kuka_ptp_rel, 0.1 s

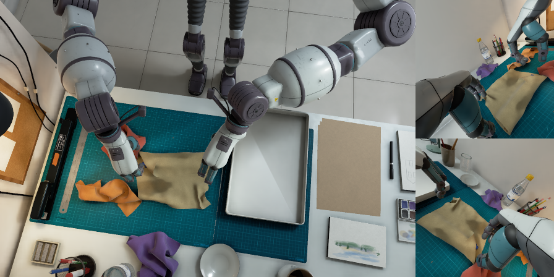R joints 49 27 -32 91 37 -84 19, 733 -164 104, -26 2 -96, 94 22 -25, 40, tips 22 28 153, 30 88 154, 6 88 154. L joints 60 39 -64 103 29 -58 50, 713 68 105, 6 -11 -99, -96 26 -9, 69, tips 21 -14 153, 30 -103 155, 5 -103 154. Torso joints 529. Base. Camera 924 78 1038, -29 -3 -96, -14 99 1

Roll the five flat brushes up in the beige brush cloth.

R: PTP_REL {A1 -1.71, A2 0.02, A3 0.77, A4 1.10, A5 -0.42, A6 2.60, A7 0.64}
R: GRIP(42.4)
R: SET_thumb({thumb_x -0.3, thumb_y -1.8, thumb_z 0.0})
R: SET_index({index_x 0.0, index_y 1.9, index_z 0.0})
R: SET_middle({middle_x 0.0, middle_y 1.9, middle_z 0.0})
L: PTP_REL {A1 -1.31, A2 -0.84, A3 0.82, A4 0.24, A5 -2.20, A6 -1.13, A7 3.24}
L: GRIP(69.5)
